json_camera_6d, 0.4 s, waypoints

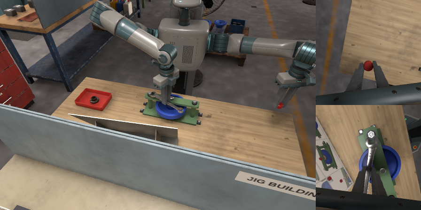R 42 -22 993, 2 72 69, 69 -51 51, 17. L 552 -2 895, 1 71 70, -99 9 -7, 29. Base. Camera 813, -1 -71 -70
{"right": {"position": [0.042, -0.022, 0.993], "rotation": [-0.722, -0.469, 0.508, 0.692, -0.510, 0.511], "gripper": 0.017}, "left": {"position": [0.552, -0.002, 0.895], "rotation": [0.112, 0.694, -0.711, -0.994, 0.087, -0.072], "gripper": 0.029}, "base": [0.000, 0.000, 0.000]}

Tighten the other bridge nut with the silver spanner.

{"right": {"position": [0.040, -0.022, 0.993], "rotation": [-0.718, -0.480, 0.504, 0.696, -0.511, 0.505], "gripper": 0.000}, "left": {"position": [0.551, -0.004, 0.895], "rotation": [0.105, 0.696, -0.710, -0.994, 0.083, -0.066], "gripper": 0.019}, "base": [0.000, 0.000, -0.001]}
